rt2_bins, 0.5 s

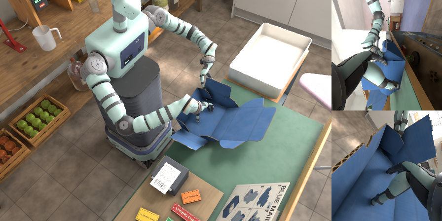R 566 -20 14, 22 0 -98, 15 99 3, 81, tips 13 -9 103, 17 82 106, 4 90 105. L 503 125 56, 65 -32 -69, 9 93 -35, 62, tips 13 -4 104, 14 -71 105, 5 -86 105. Base. Camera 927 -723 1175, -38 43 -82, 81 59 -6

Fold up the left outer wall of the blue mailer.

0 128 128 128 128 128 128 42 127 129 127 128 129 128 128 128 128 126 162 127 132 119 132 67 128 128 128 128 126 128 128 136 127 128 128 128
